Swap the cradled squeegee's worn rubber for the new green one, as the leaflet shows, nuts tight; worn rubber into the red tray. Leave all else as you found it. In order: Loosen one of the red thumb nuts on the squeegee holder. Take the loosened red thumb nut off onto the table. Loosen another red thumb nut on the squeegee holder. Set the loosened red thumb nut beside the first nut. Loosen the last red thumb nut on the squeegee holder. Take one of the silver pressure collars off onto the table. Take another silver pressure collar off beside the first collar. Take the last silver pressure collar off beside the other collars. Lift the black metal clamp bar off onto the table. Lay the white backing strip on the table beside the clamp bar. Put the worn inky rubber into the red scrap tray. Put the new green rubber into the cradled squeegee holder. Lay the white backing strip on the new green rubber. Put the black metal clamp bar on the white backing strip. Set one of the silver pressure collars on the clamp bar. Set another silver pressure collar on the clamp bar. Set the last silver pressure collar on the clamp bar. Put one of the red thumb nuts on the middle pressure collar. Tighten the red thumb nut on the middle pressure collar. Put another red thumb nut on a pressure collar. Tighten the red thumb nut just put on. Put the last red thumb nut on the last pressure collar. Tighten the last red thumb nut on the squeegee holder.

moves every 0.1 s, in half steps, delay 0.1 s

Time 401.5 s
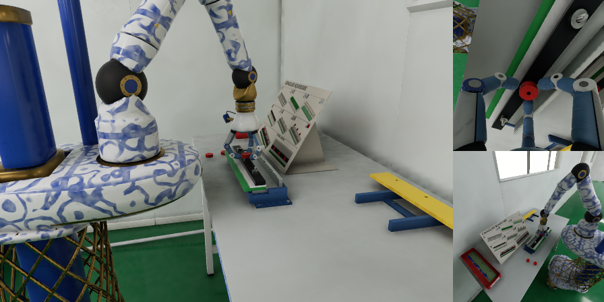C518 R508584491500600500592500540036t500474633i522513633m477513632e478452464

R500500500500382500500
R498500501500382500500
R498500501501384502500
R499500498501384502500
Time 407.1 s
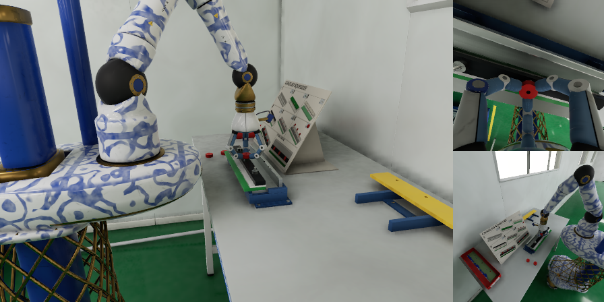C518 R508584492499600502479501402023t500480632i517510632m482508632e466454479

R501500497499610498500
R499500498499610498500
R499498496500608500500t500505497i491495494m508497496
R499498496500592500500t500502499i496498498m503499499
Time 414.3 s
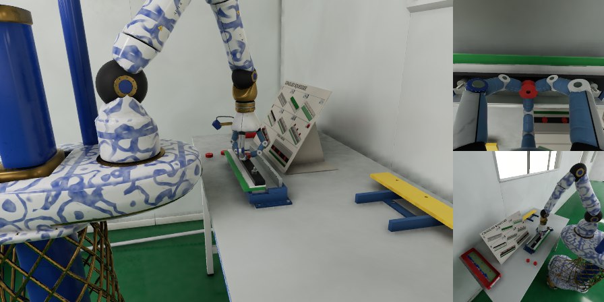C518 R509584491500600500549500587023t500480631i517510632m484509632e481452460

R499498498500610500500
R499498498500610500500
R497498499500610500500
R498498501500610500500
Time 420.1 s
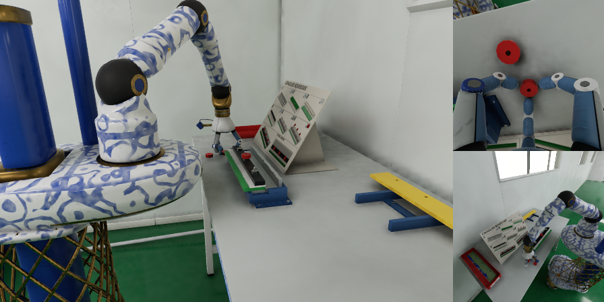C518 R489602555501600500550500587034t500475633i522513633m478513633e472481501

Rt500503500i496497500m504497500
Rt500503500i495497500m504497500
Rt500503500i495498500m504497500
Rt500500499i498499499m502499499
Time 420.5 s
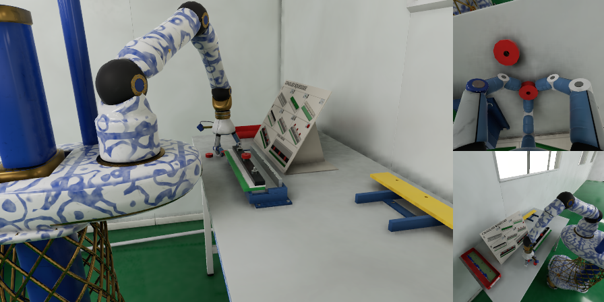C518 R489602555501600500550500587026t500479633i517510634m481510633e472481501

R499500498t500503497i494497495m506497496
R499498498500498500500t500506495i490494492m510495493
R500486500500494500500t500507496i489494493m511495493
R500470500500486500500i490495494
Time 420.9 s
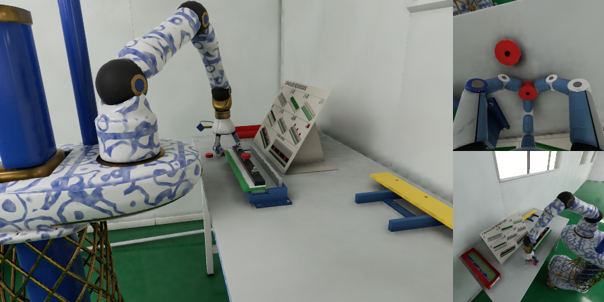C518 R489601555501600500548500587024t500479631i517509632m483509632e472481501

R500448500500456500500
R500428500500426500500
R502424499500408500500
R501430497498400501500
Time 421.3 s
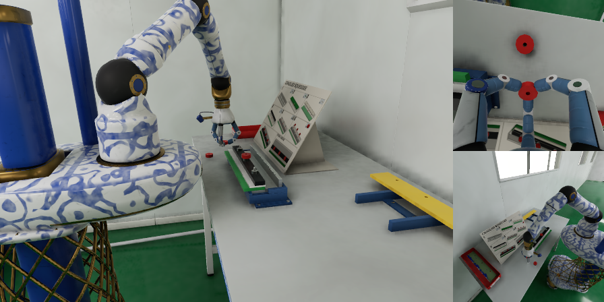C518 R489588555501600501504499600023t500479632i516509632m483509632e475473494

R504438492498398501500
R505444485498398501500
R510450475500398500500
R512458468500398500500
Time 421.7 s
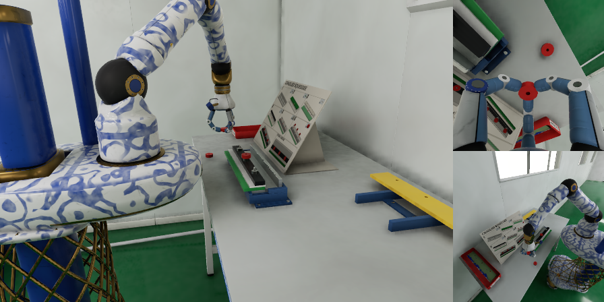C518 R490576552500600501434500575023t500479632i516509632m483509632e480467485

R517468462498398501500
R517476458498396501500
R520484453498396501500
R518490449500398500500
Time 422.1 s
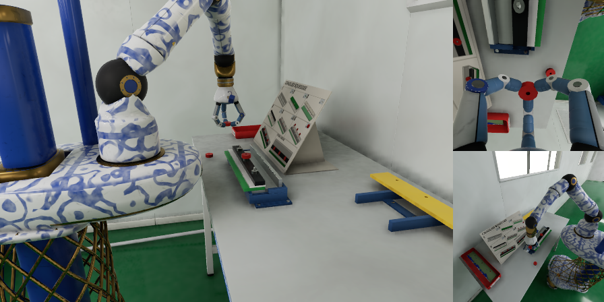C518 R494571543500600500400500509023t500479632i516509632m483509632e486464475

R520496448500398500500
R522498448500398500500
R523500445500398500500
R524500441500398500500
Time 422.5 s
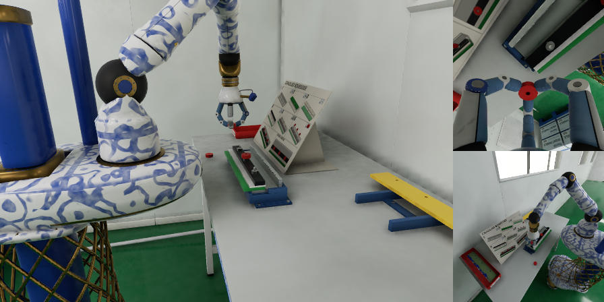C518 R498570532500600501421500439023t500479632i516509632m483509632e493463464

R524500434500400500500
R526502434500408500500
R519510451500432500500
R510516473500458500500i491494494
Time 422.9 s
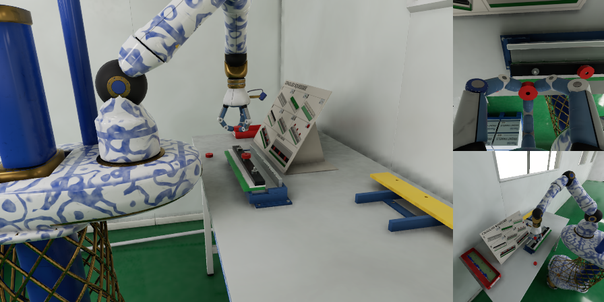C518 R503571519500600501473501404023t500479632i516509632m483509632e499463451

R503512490498480501500
hold
hold
R500500500
hold
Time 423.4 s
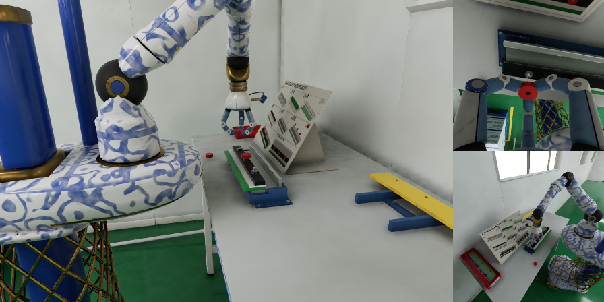C518 R504573518499600500482500402023t500479632i517509632m483509632e500464450

R500502500
R500506500
R500508500
R499508498502500499500
R499510498
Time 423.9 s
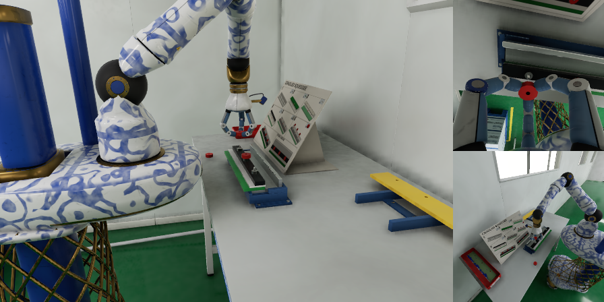C518 R504574518499600500482500402023t500479632i517509632m483509632e500465451

R499510498
R500510500
R500510500
R500510500
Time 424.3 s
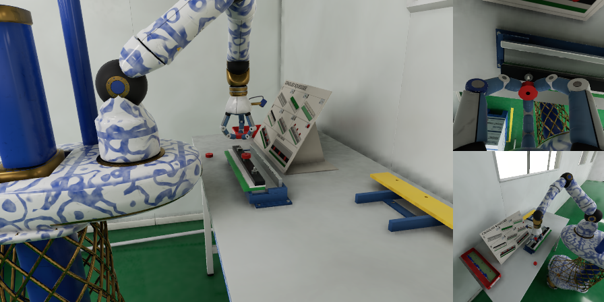C518 R504577518500600501482500402023t500479632i517509632m483509632e501466451

R500510500
R500510500
R500510500
R500510500
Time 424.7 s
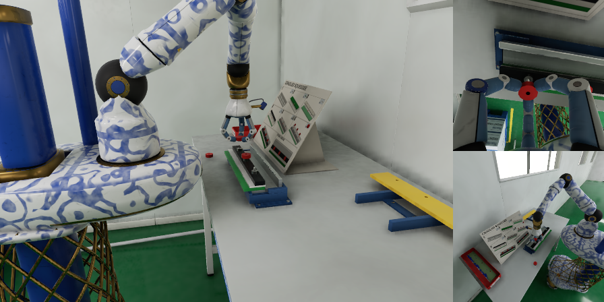C518 R504579518500600500482500402023t500479632i517509632m483509632e502467452

R500510500
R499512498
R499512498i490495494m509494494
R500510500
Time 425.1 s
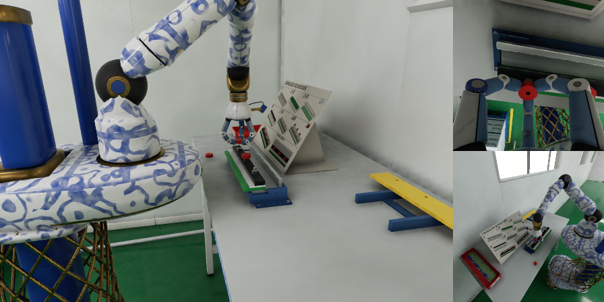C518 R504582518500600501482500402023t500479632i517509632m483509632e502468453

R500510500
R500510500
R500510500
R500510500t500505498i492495495m508497496
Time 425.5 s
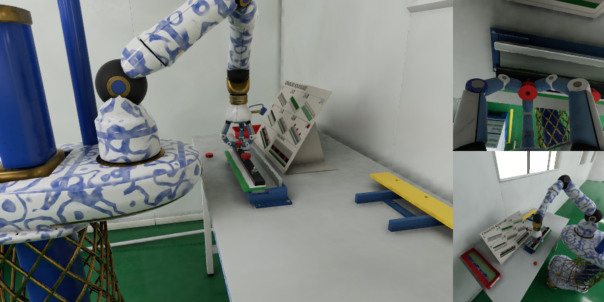C518 R504584518500600500482500402023t500479632i517509632m483508631e503470454

R500506500t500503498i493496496m506498497
Rt500504498m508497496
Rt500505497i492495495m509496495
Rt500506497i491494494m510495494
hold
R500502500500504500500
R500502500500524500500m510496495
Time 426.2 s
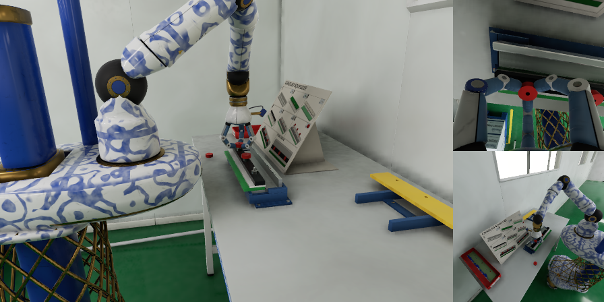C518 R504584518500600501482500402023t500479631i516509631m482509631e503470455

R502502499498548501500
R502502499498576501500
R502502499500598500500
R502502499501608502500
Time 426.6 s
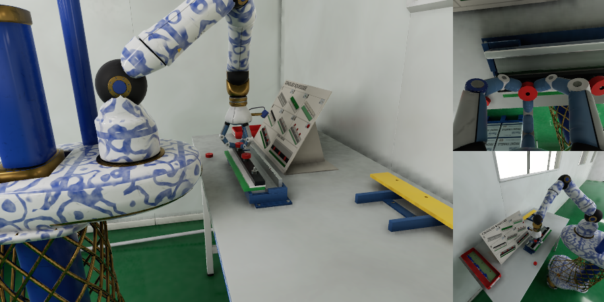C518 R503584518500600500444500417023t500479631i517508631m483509631e499466458

R502502499499610503500
R502502499498610501500
R501502497498610501500
R501502497500610500500
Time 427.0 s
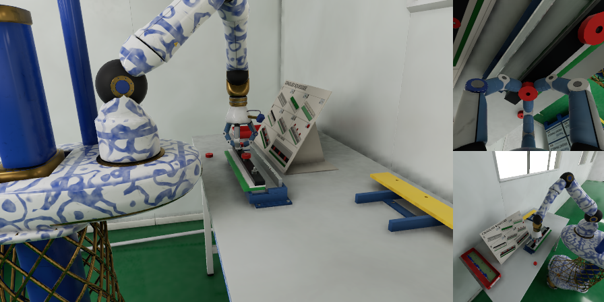C518 R503584518500600500402500482023t500479631i517508631m483509631e493463463

R501500497500610500500
R502500499499610503500
R501502497499610503500
R501502497500608500500
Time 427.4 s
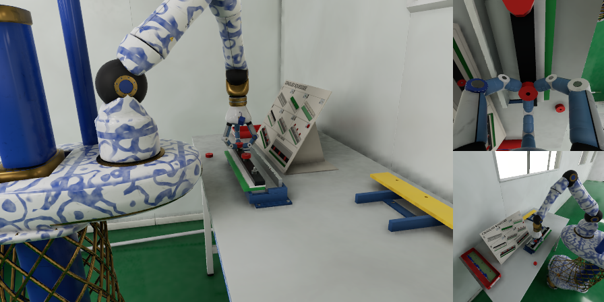C518 R503584518499600500419499558023t500480631i517508631m483510631e487460468

R501500497500608500500
R501500497499610503500i489495494m509494495
R502502499499610503500
R502502499498610501500
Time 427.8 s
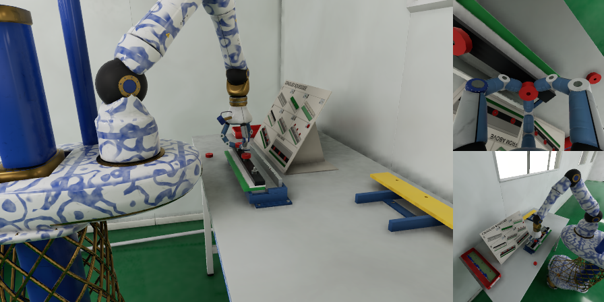C518 R504584518499600500484499599023t500480631i517509632m483510631e482458473

R501500497500608500500
R501500497500608500500
R501502497500608500500
R502502499500608500500
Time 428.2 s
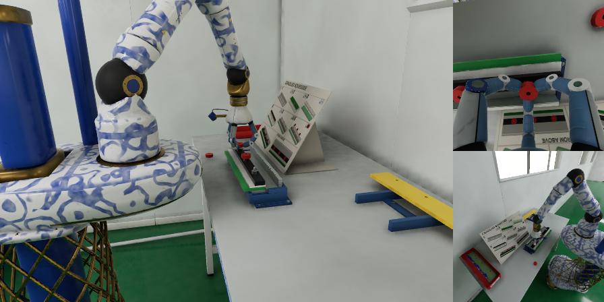C518 R504584518499600501559500581023t500480631i517509632m483509631e476457477

R502502499501610502500
R501502497501610502500
R499500498500608500500
R500500500498608501500
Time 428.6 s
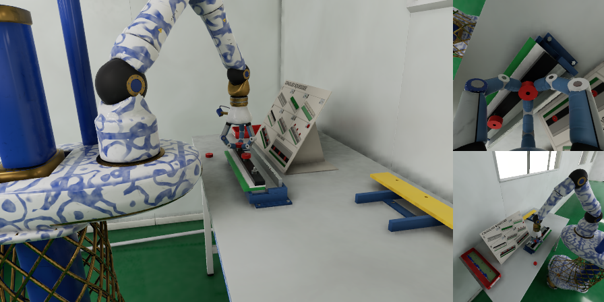C518 R504584518499600501599501514023t500479631i518508632m484509631e470457482

R500502500498608501500
R502502499499608498500
R502500499499608498500
R502500499500608500500
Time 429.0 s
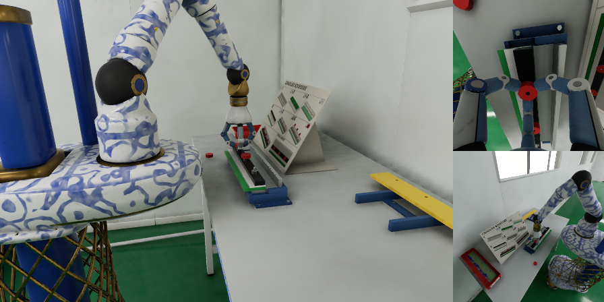C518 R503584518500600501579501439023t500479632i517508632m483508631e464458487

R502502499500608500500
R502502499499608498500
R502500499499606498500
R502500499500606500500
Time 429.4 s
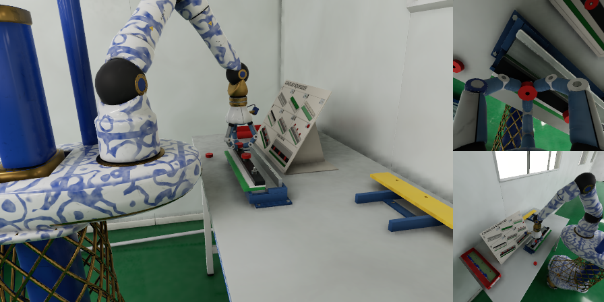C518 R503584518500600501512501401023t500479632i517508631m483508631e457461492

R502502499500608500500
R502502499499608498500
R504500499499604498500t500505498i493497496m507497496
R504500499500588500500t500501500i497499499m503499499
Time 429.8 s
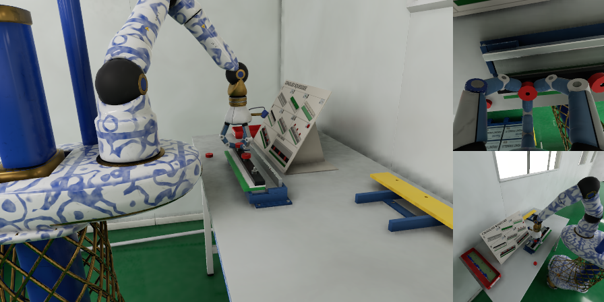C518 R503584519500600500438501421023t500479632i516509632m482508632e451464497

R502502499500566500500t500499500i501500500m500499500
R502502499500538500500t500498500m499500500
Rt500497500i502500500
Rt500497500i502501500m499501500
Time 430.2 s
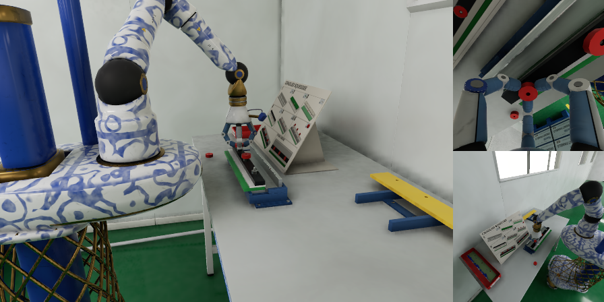C518 R503584519500600500412500453027t500477632i518509632m480510632e449466499

Rt500497500i503502500m498501500
hold
R499500498500496500500m498501499
R499500498500472500500i502501500
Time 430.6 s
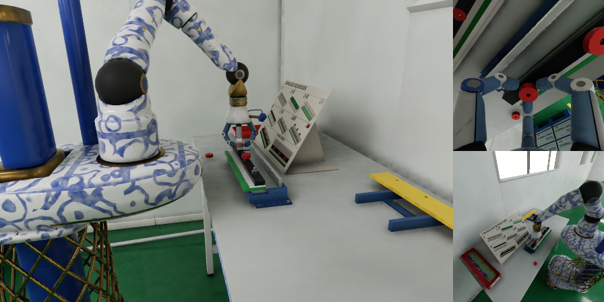C518 R503585519500600500412500452033t500474632i520511632m478511632e449466499

R500498500500444500500i502501500m499501500
R500498500498414501500m500501501
R500498500498392501500i501501501m500501501
R500500500501380502500t500500501m500501501
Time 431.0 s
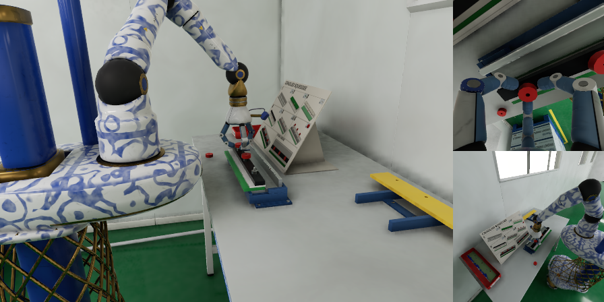C518 R503585518500600500444500417035t500474632i522512632m477512632e453463495

R498498501501378502500i500501500
R500498500500380500500
R500498500500380500500
R500498500498380501500
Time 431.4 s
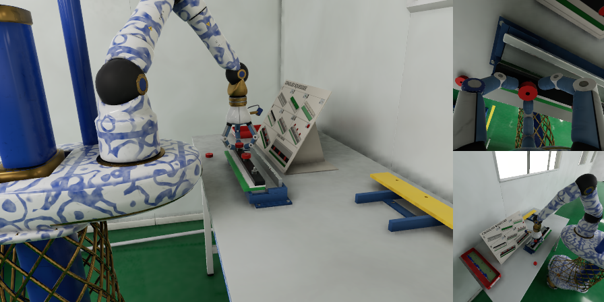C518 R503584518501600500529500404036t500474633i522513632m477513633e460459489

R500498500499380503500
R500500500499380503500
R500500500501380502500
R498498501501380502500
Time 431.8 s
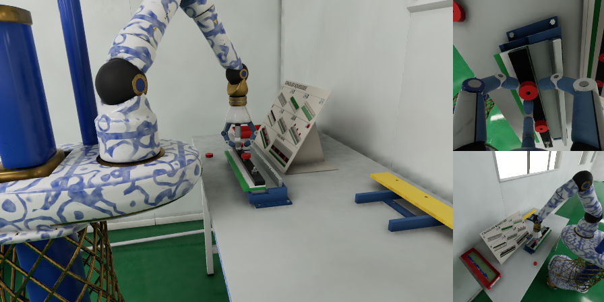C518 R503584518500600499593499462036t500474633i522513632m477513633e467458484

R500498500500380500500
R500498500500380500500
R499500498499380503500
R499500498499380503500
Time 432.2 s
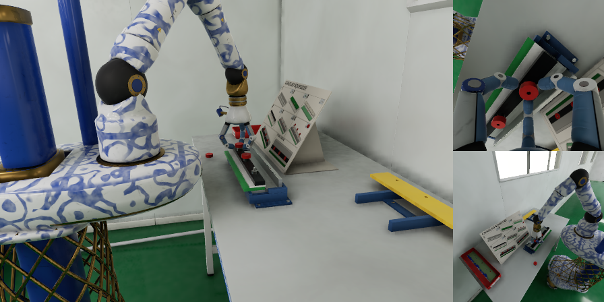C518 R503584518501600500588499548036t500474633i522513632m477513633e474457479

R500498500501380502500
R498498501500380500500
R500498500500380500500
R500500500500380500500
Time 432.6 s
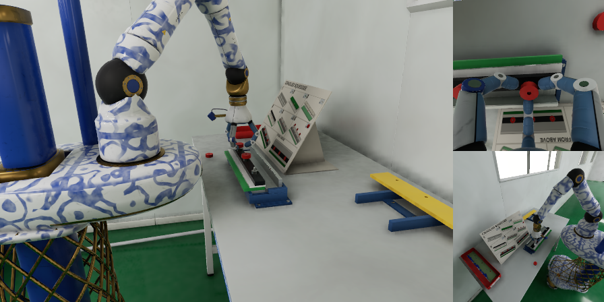C518 R503584518501600500518500598036t500474633i522513632m477513633e480458473

R500500500500380500500
R498500501498380501500e527508480
R498498501498380501500
R500498500501380502500
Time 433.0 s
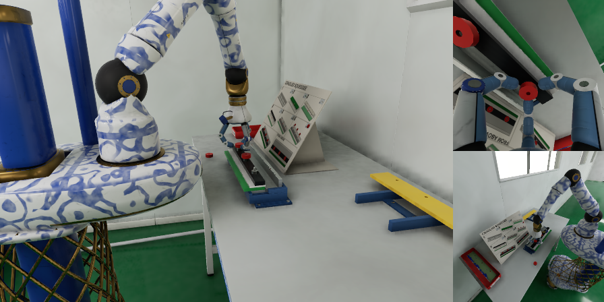C518 R503584518501600499435501576036t500474633i522513632m477513633e486459468

R500500500501380502500
R500500500500380500500
R498500501500380500500
R500500500500380500500
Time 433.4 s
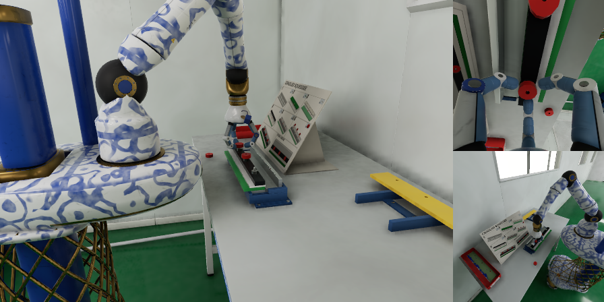C518 R503584518500600499400500498036t500474633i522513632m477513633e493463463

R500500500502378499500t500503500i498499501m503499500
R500500500502378499500t500505500i496498501m505498500
R499500498500384500500t500505500i496497500m505497500
R500500500500402500500t500504500i495497500m505497500
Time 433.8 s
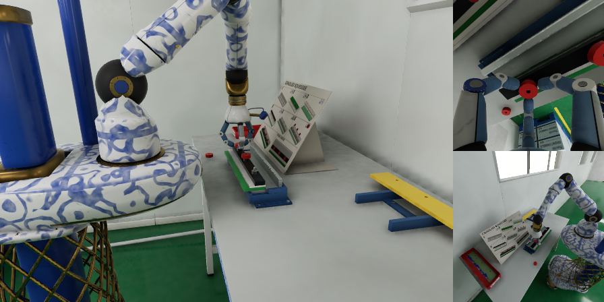C518 R503584518500600500439500421030t500477633i520512633m481512633e500467457

R500500500500426500500t500498500i500499500m505497500
R500498500500460500500t500499499i499499499m501500499
R500500500500486500500t500503498i495497497m505498497
Rt500507497i490494494m508496494
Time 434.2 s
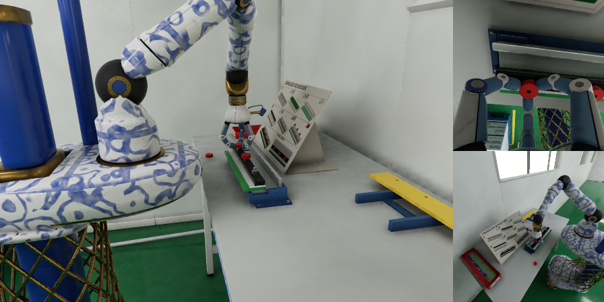C518 R503584518500600499480500402027t500477633i519511633m483509633e503470455

Rt500508496i488493492m511494492
R500498500500504500500t500504498i492495495m508497495
R500498500500524500500
R500498500500550500500
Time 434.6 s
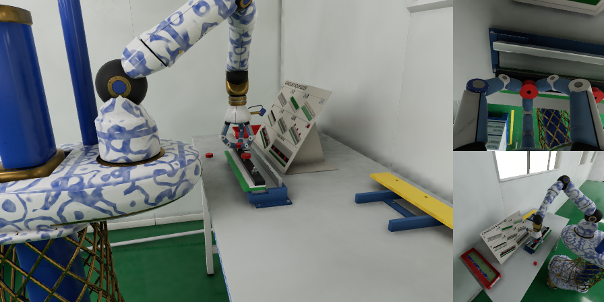C518 R503584518500600499477500403023t500480632i517511633m484508632e502469455

R500498500500576500500
R500498500501596502500
R499498498500606500500t500505497i490495494m509496495
R499498498500606500500t500506496i489494493m510496494
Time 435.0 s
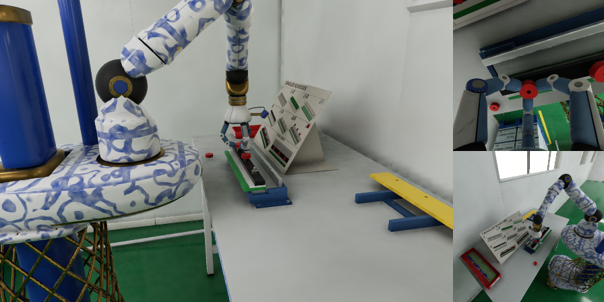C518 R503584518500600500427500432023t500479632i518510632m484508632e497465459

R499498498500606500500m511496493
R499498498500606500500t500507496
R499498498498608501500
R499498498500608500500
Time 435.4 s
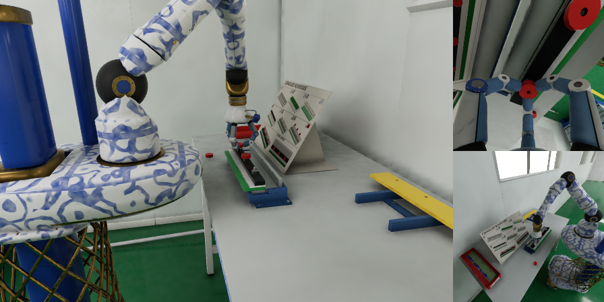C518 R503584518501600500400501503023t500479632i517510632m484508632e491462464

R499498498500606500500
R499498498500606500500
R499498498500606500500
R499498498500606500500
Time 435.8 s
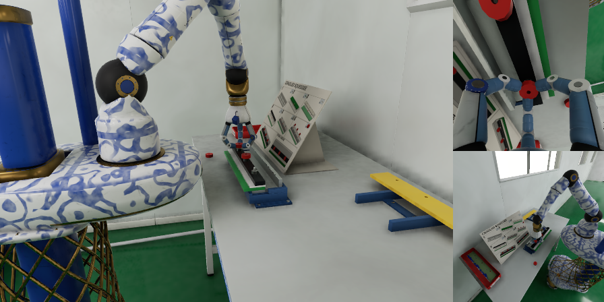C518 R503584518500600500432501573023t500480632i517510632m484508632e485459469

R497498499500606500500
R498496501500606500500
R498496501500606500500
R498498501500606500500
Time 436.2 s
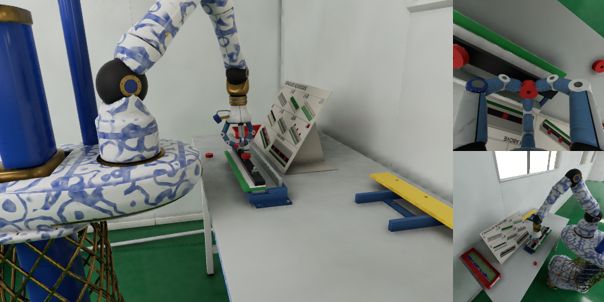C518 R504584518500600499504501600023t500480632i517510632m484508632e480458474

R498498501500606500500
R498496501500606500500
R498496501499606498500
R498498501499606498500
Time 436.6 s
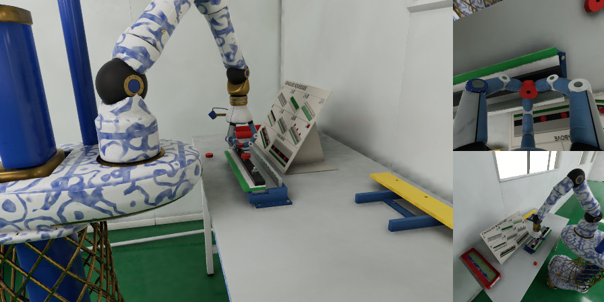C518 R503584518499600499573501568023t500480632i517510632m484508632e474457478

R500498500501606497500
R500496500501606497500
R501496502500606500500
R500496500500606500500
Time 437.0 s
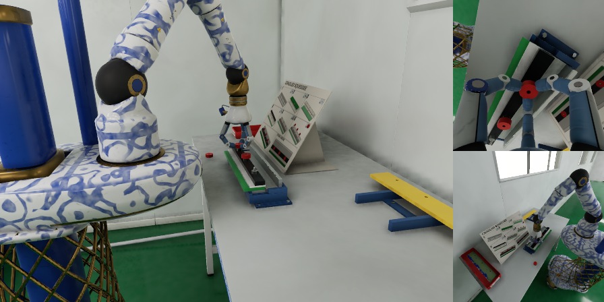C518 R503584518500600500600500497023t500480632i517510632m484508632e469457482

R500496500499606498500
R500498500499608498500
R501496497501608497500
R501496497501606497500
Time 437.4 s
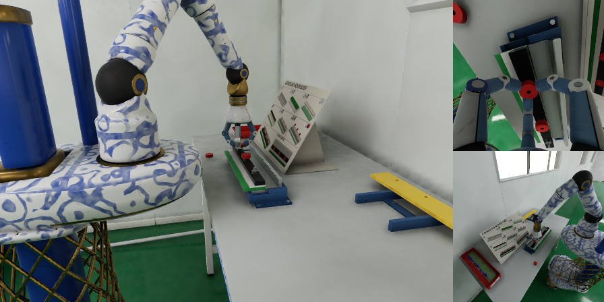C518 R503584518499600500568501427023t500480632i517510632m484508632e463458487

R501498497500606500500
R501498497500606500500
R501496497499606498500
R501496497499606498500
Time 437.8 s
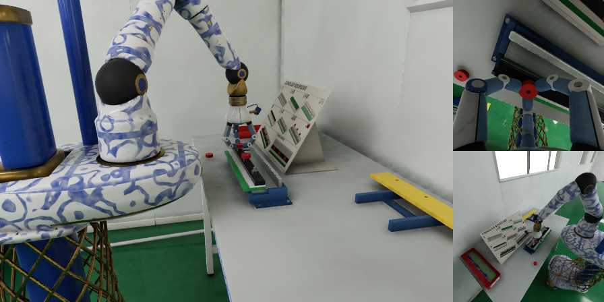C518 R503584519500600501497501400023t500479632i517510632m484508632e456460492

R501496497500606500500
R501496497500604500500t500505497i492496496m508497496
R501498497499588498500t500502499i497499499m503499499
R499498496499566498500t500499500i501500500m500500499
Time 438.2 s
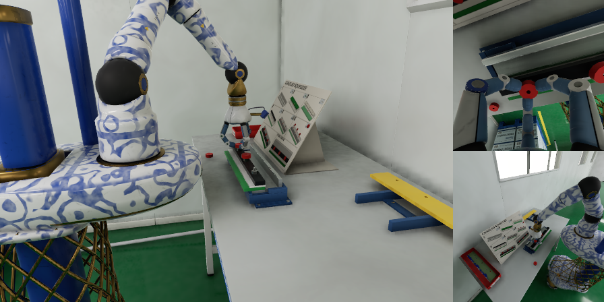C518 R503584519501600501429501430023t500479632i517510633m483508633e450463496

R501500496500536500500t500498500m499501500
Ri501501499m499501499
Rt500498499i502502499m498501499
Rt500496500i504503500m496503500
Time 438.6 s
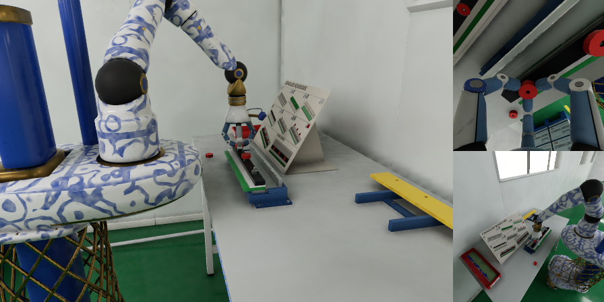C518 R503584519501600501415501448028t500477632i519511632m481509633e449464497

Rt500496500m496504500
Rt500498500
R498498501500496500500
R498498501500472500500t500501501m500501500
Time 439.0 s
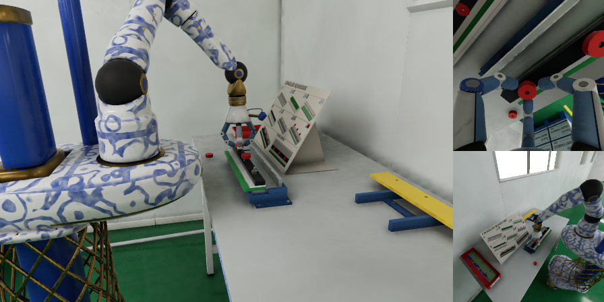C518 R503584518501600500415501447037t500473632i522513633m477513633e449464497

R500500500498444501500
R500500500498414501500
R500500500498392501500
R500498500498382501500
